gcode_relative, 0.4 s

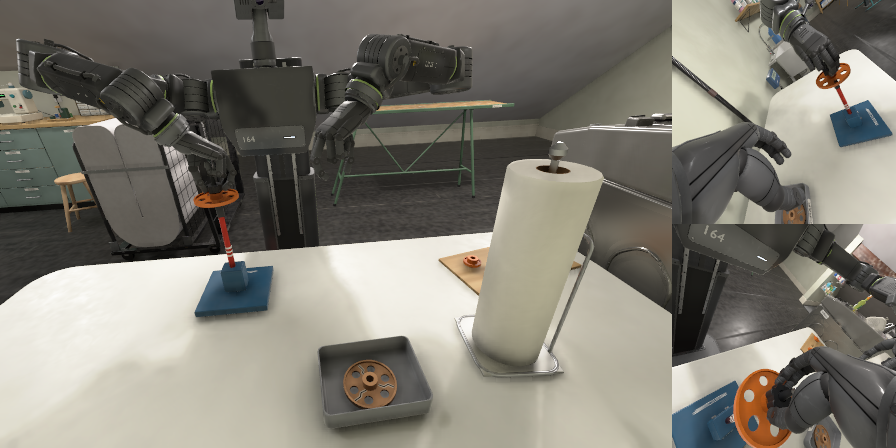R 417 -86 280, 0 -2 -100, -39 92 -2, 24, tips 11 20 104, 20 56 105, 5 58 106, -8 34 52, -18 33 47. L 500 162 323, 0 0 -100, -49 87 0, 38, tips 13 -14 105, 20 -64 106, 5 -64 105, -9 -34 56, -18 -32 50. Base. Camera 1041 133 487, -89 4 -45, 7 100 -4

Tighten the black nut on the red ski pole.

T1 G91 G1 X0.2 Y-0.3 Z-0.5 A0.2 B0.2 C-38.2 S9.2
T1 M100 (index) 0.0 -1.0 -0.2
T1 M100 (ring) 0.1 0.0 -2.4
T1 M100 (little) -0.1 0.6 -1.4
T2 G91 G1 X-0.2 Y-0.3 Z0.1 A0.0 B0.0 C0.0 S38.3
